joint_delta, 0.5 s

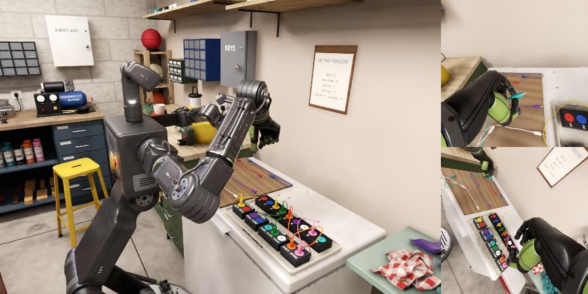R joints 74 98 -25 111 118 -96 -4, 294 -402 375, 0 0 -100, 87 50 0, 12, tips 18 28 106, 18 66 107, 6 44 74, -10 41 66, -22 39 59. L joints 85 19 -72 113 47 -103 117, 486 -14 233, 19 -37 -91, -89 -46 0, 1, tips 18 -35 106, 19 -56 108, 6 -45 63, -11 -43 56, -22 -42 51. Torso joints 429. Base. Camera -214 -1043 686, 47 81 -34, 86 -50 0

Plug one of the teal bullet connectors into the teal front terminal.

R500500499500500500500501i500500500m500500500r500500500l500500500 L501499501500501500500499t501493497i501507497m500500500r500500500l500500500 B500500500
